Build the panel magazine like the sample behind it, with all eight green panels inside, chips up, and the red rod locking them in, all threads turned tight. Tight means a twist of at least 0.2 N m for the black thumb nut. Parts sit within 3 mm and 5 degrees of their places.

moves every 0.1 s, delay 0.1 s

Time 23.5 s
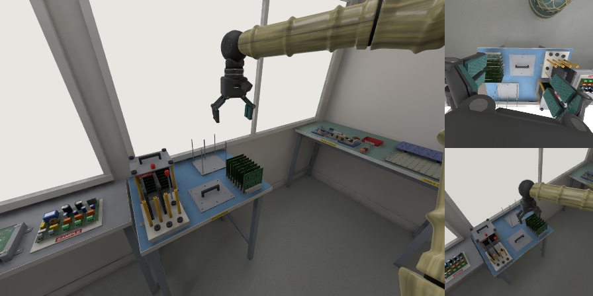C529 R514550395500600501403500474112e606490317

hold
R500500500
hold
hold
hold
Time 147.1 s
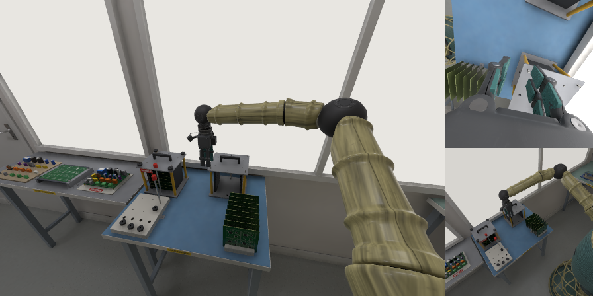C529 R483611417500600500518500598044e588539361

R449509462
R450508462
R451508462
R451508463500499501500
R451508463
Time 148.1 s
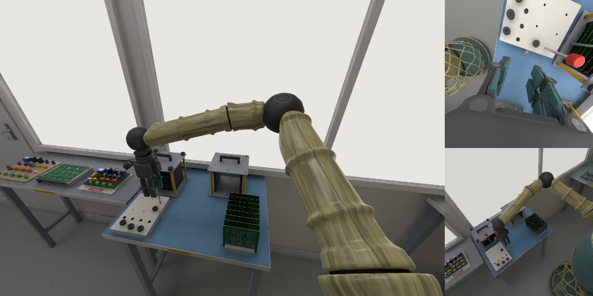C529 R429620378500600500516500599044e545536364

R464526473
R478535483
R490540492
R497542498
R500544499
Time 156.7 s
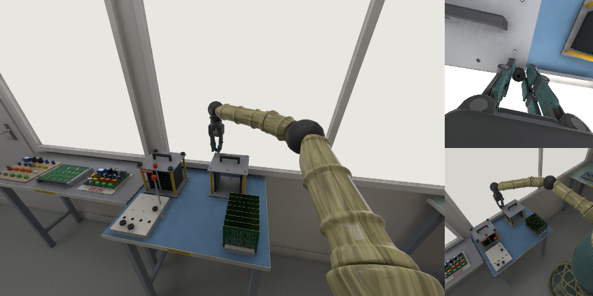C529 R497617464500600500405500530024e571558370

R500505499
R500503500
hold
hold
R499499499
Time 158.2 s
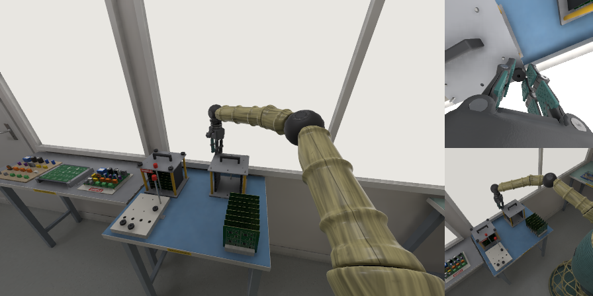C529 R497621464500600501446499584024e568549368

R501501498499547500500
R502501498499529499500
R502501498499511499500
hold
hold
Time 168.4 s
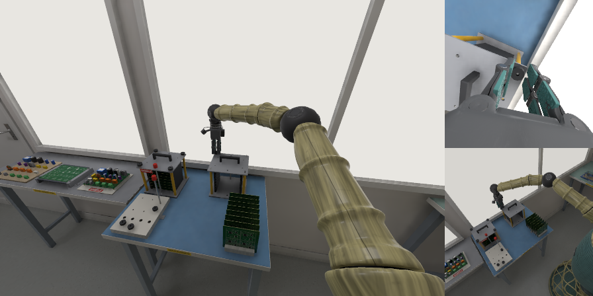C529 R495621465500600499508501600029e563547368

R494499498
R509499497
R521499497
R525499497
R523500497
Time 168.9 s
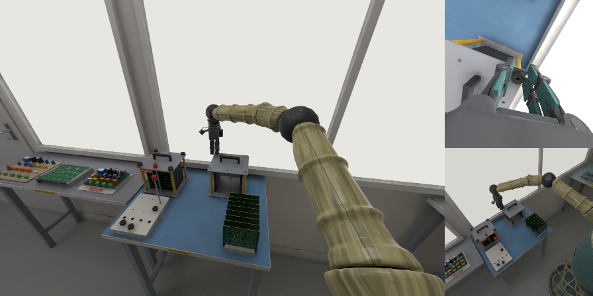C529 R495621464500600500508500600028e564546367

R514499500
R504499503
R491500503
R481500503
R474500503
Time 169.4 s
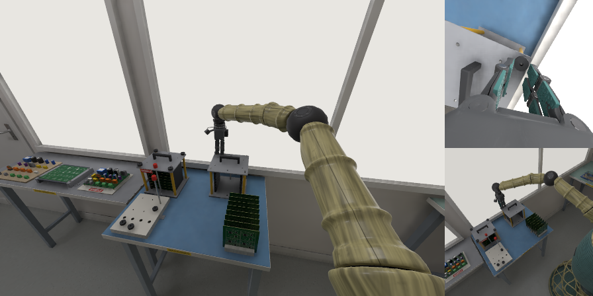C529 R501621464500600499507501600029e568546367

R474500502
R483500499
R495500498
R508500497
R519499497e517493497
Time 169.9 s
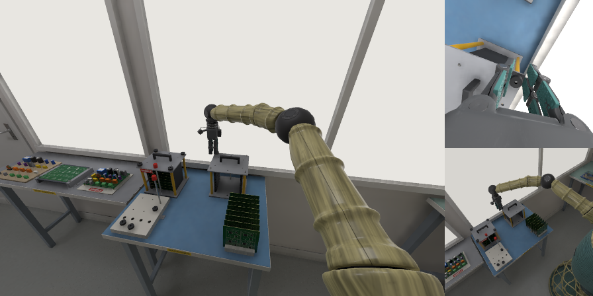C529 R492621464501600499508500600028e561547368

R525499497e521492496
R524499497
R515499500
R504499503
R491499503
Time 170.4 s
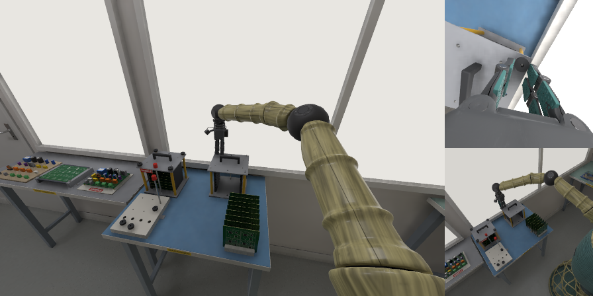C529 R502621464500600500508500600028e569545367

R481500503
R474500503
R475500502
R482500499
R494500498
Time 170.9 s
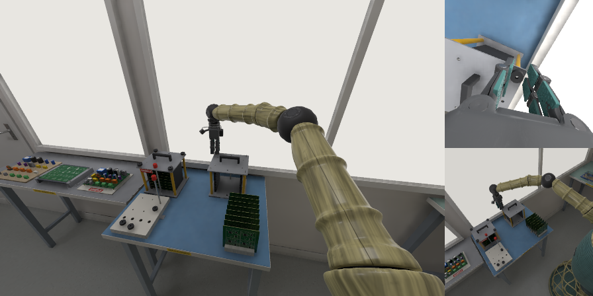C529 R493621465501600499507501600029e561547368

R508500497
R519499497
R524499497
R524499498
R515500500
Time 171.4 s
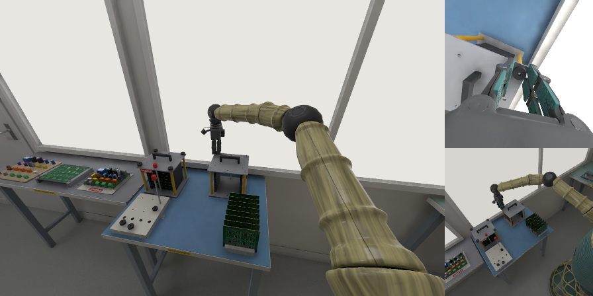C529 R498621464500600500508500600028e566545367

R505499502
R491499502
R482499501
R484500500
hold
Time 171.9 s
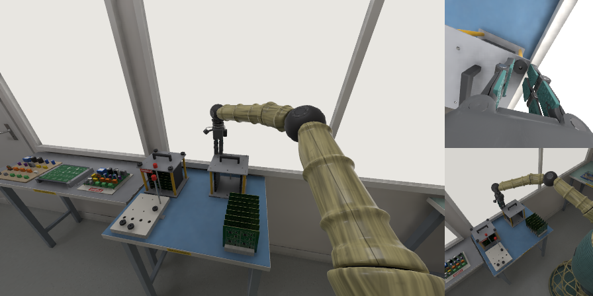C529 R498620464500600499507501600028e566546367

R499500500
hold
hold
R498499499
hold
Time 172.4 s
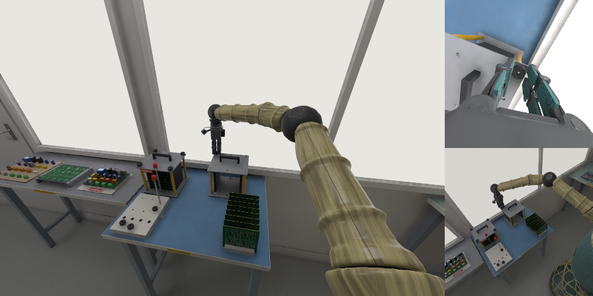C529 R497621464500600500508500600028e565546367

hold
R500500500
hold
hold
R499499500500500500505
R498499500500496500500
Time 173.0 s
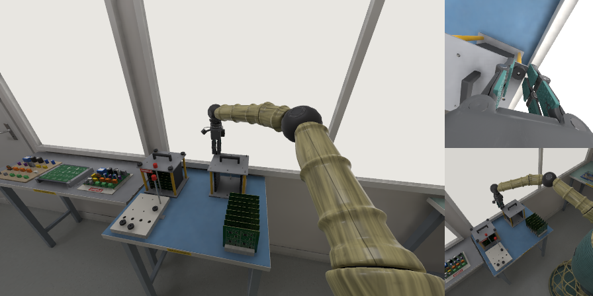C529 R497621464500600500508500600027e565546367

R498500500500478500500
R499500500500459500500
R500499500500450501500
R500499499500448501500
R500500499500448500500
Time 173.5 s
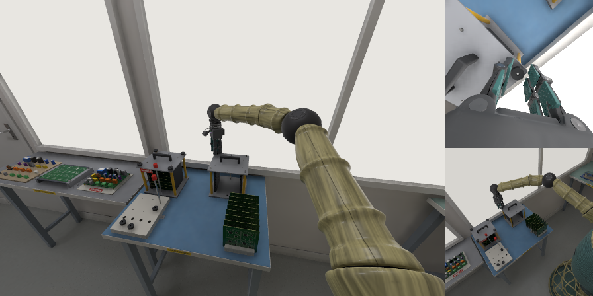C529 R496620464500600500459500591032e566549368

R500500500500448500500
R499499500500452500468
R500499499500471500500
hold
R498499500500499500500
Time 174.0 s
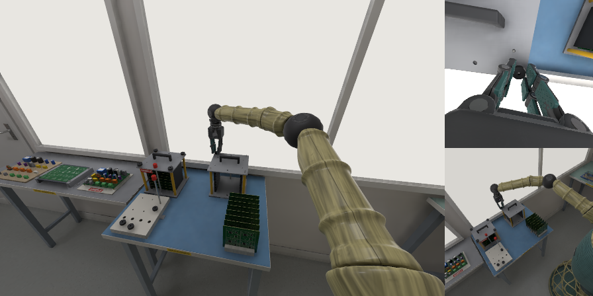C529 R496620464500600500405500531022e568552369

R498499500500505500500
R498499500500524500500
R498499500500543500500
R498499500500552499500
R498499500500554499500
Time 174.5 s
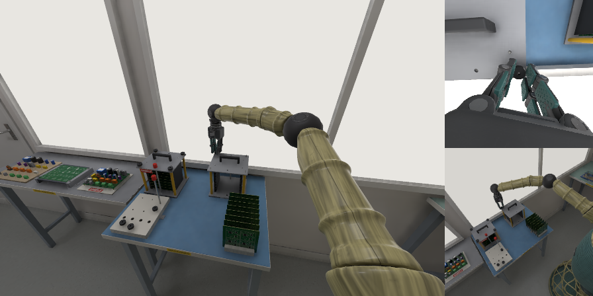C529 R496620464500600500419500558022e568551369

R498499500500555500500
R498499500501555500500
R498500500501555500500
R498500500501554500500
R498500500500554500500
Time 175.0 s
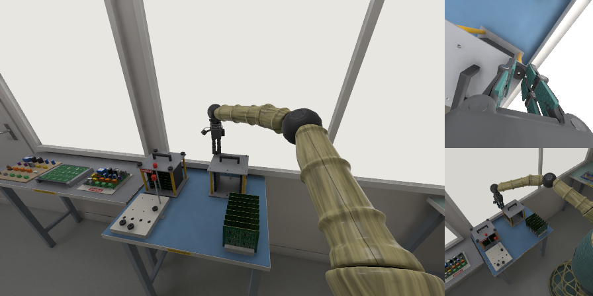C529 R496621464500600500504500600022e566548368

R498499500500555500500e492490499
R498499500500551500500
R498499500501532500500
hold
R498499500500504500500
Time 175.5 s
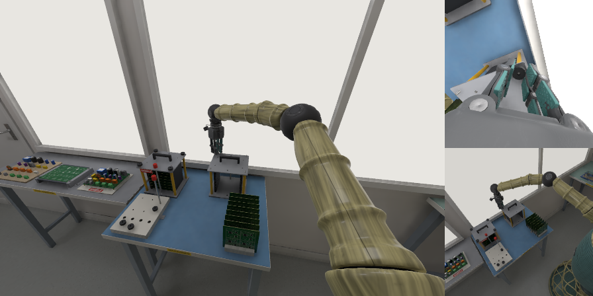C529 R496621464500600499576500565025e564544367

hold
hold
R498499500500501501510
R498499500500501501508
hold
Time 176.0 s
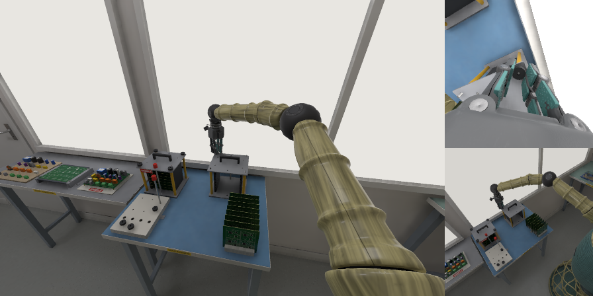C529 R496621464500600499578500563025e563544367

hold
R502500500500495500500
R502500500500476500500
R500500500500457500500
R499500499500448500500
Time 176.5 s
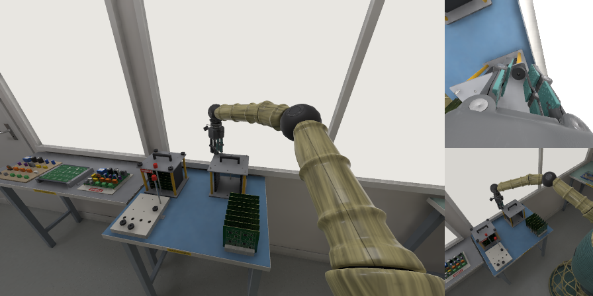C529 R497621464500600499568501573033e564545367

R499500499500446500500
R500499500500446501500
R499499500500446501500e503505501
R499500500500459500467
R498500499500479500500
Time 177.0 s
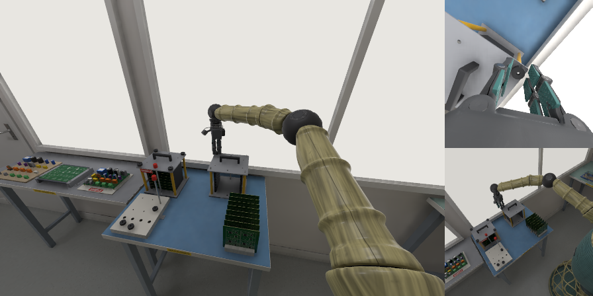C529 R496621464500600499477500597033e566549368

hold
hold
R499499501500512500500
R499500500500532500500
R498500500501541500500
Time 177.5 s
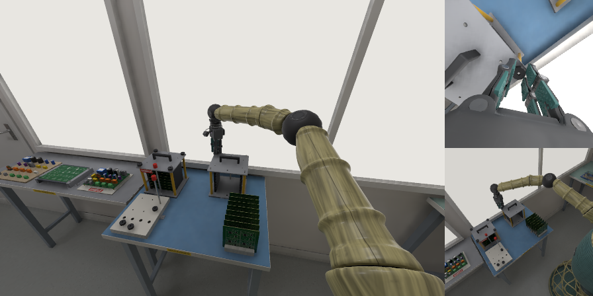C529 R496621464500600499464501593023e566549368

R498499500501528500500
hold
hold
R498499500500519500500
R498499500500532500500
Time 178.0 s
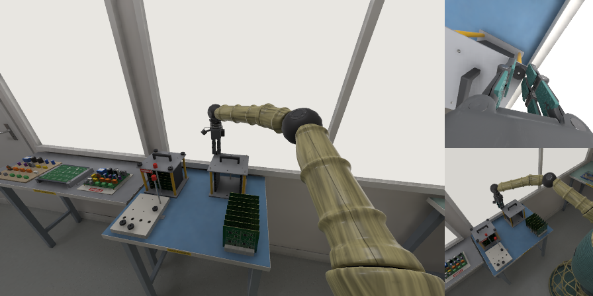C529 R496621464500600500501500600024e566548368

R498499500500525500500
hold
hold
hold
R498499500501518500500
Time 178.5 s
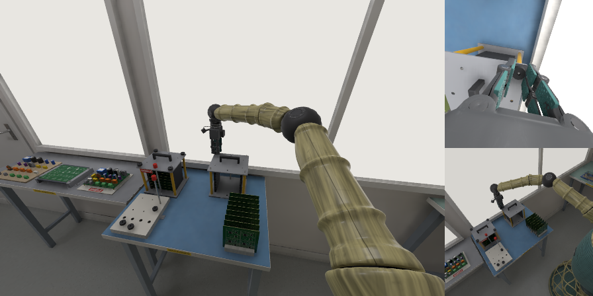C529 R496621464500600499531501595024e565547368

R498499500501531500500
R498499500500524500500
hold
hold
hold
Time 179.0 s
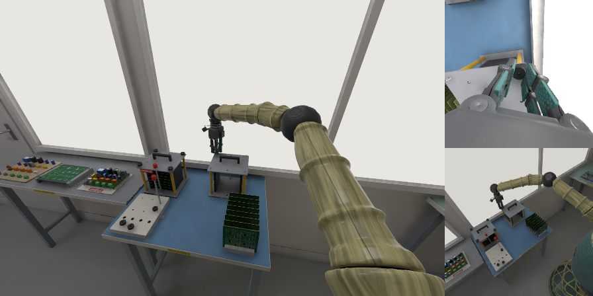C529 R496621464500600499557501582022e564546367

R498499500501517500500
R498499500501531500500
R498499500500525500500
hold
hold
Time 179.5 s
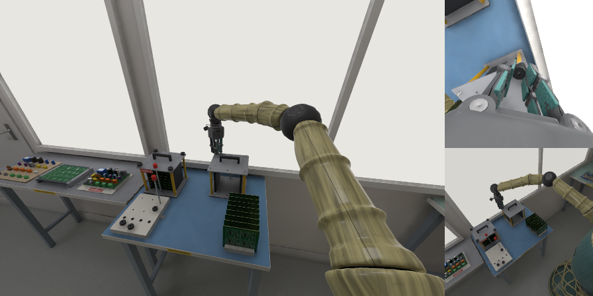C529 R496621464500600499577500563024e564545367

hold
R498500500501502501511
hold
R498500500500501500500
hold
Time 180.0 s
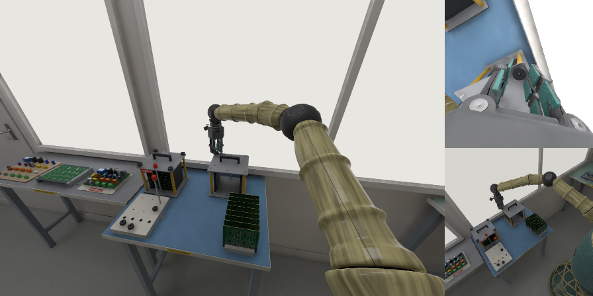C529 R496621464500600500579500561034e564544367

R500495499
R501488498
R494482492500499500500
R483482482500496500500e499482494
R471486471500494500510
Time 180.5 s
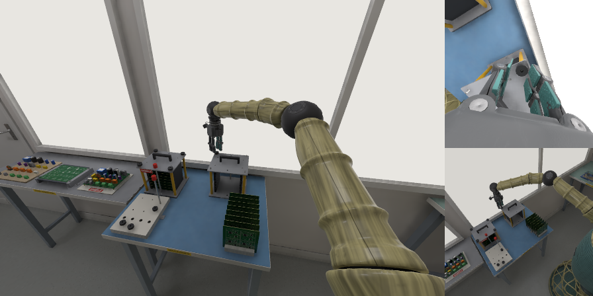C529 R494616462500600499578501562034e564542366

R462492462500492500500
R459497458500491500500
R458499456500491500500
R457498456499491500500
R455498455499490501500
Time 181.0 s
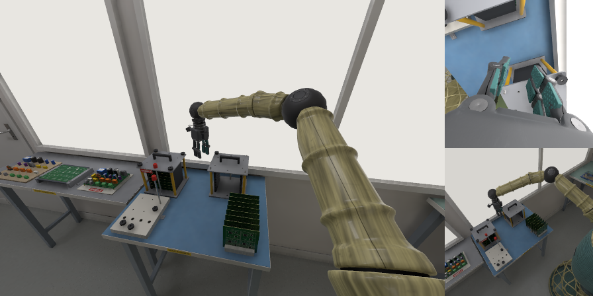C529 R474613441500600500568500573044e562533363

R455498456500490501500
R458499457500491500500
R458498456499491500500e478489494
R458498456499491500500
R457498457499490500500
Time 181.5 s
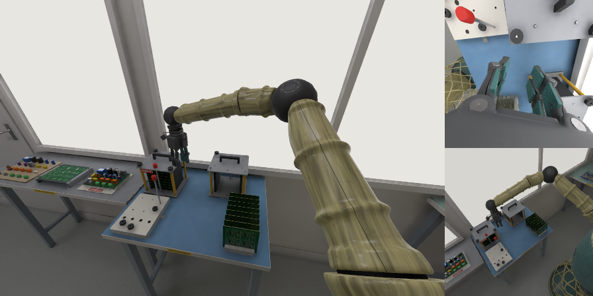C529 R450612418500600500554500584044e552527360

R458499457499490500500
R458499457500491501500
R458499456500491501500
R458498456500491500500
R457498456499491500500
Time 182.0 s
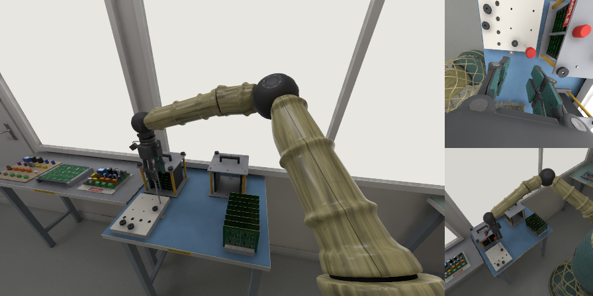C529 R428611395500600500538500593044e539523358

R457498457499491501500
R458500457500490501500e467497490
R462507460500491500500
R468518466500493500500
R478530477500495500500
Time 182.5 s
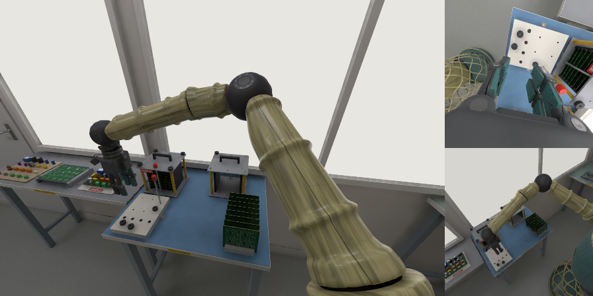C529 R406613373501600500522500598044e521522353

R490538489
R497541497
R500542499
R500543499
R500543499e493520506
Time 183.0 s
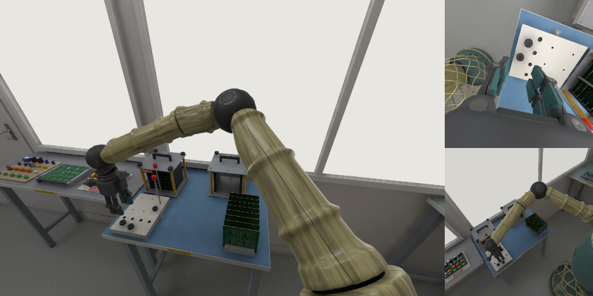C529 R401634368501600500519500598044e512532355

R500542500e493520505
R500541500500500501500e492519504
R501536500
R500526499
R500515499
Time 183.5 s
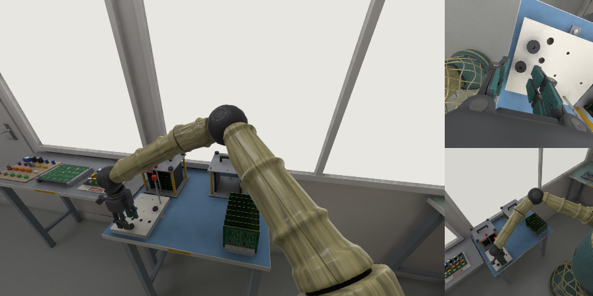C529 R401655368500600499519500598044e508543357

R500506499
hold
hold
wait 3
R499504502
R498508504
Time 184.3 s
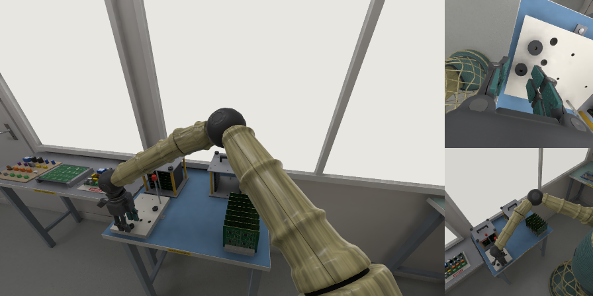C529 R401658368500600500519500598044e507545358

R498511503
R499510501
R500506500
hold
hold
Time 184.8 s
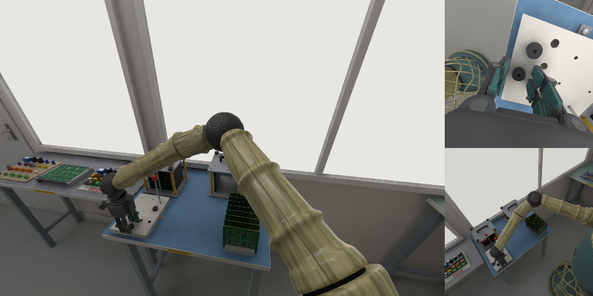C529 R401663370500600500519500598044e506548358

R500500500500500500460
R500500500500500500460
R500500499500500500460
hold
R500499500
hold
R500500500500500500472
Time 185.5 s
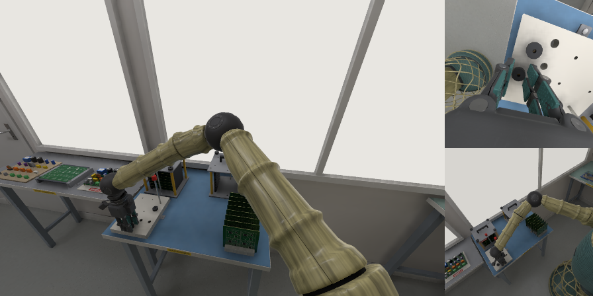C529 R401662370500600500519500598024e506548358

hold
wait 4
R500490500
R500478500
R500462500
R500451500
